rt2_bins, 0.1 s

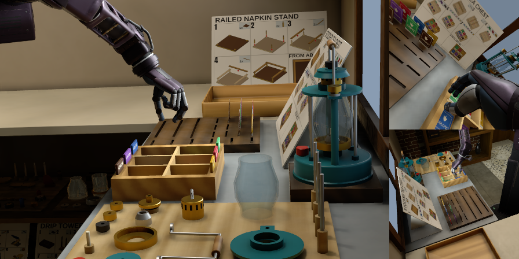R 299 -402 936, -8 5 -100, 79 -61 -10, 19, tips 13 23 105, 20 55 105, 5 55 105, -8 34 55, -18 32 50. Base. Camera -390 -1686 1263, 49 84 -24, 85 -52 -6

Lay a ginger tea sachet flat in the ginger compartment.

0 143 138 129 127 129 128 195 128 128 128 128 128 128 128 128 128 128 128 128 128 128 128 128 128 128
